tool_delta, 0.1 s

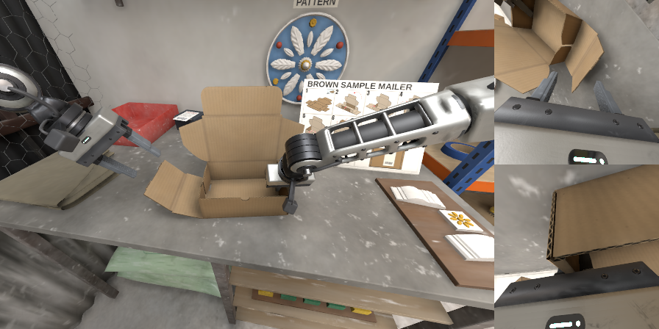R 101 352 354, -2 88 47, -100 1 -5, 9. L -247 231 314, 49 83 27, -78 56 -29, 70. Base. Head 0 37. Camera 375, 0 60 80, 100 0 0

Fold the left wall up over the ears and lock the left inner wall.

R504500511499500500498 L478542503519502521500 B500500500
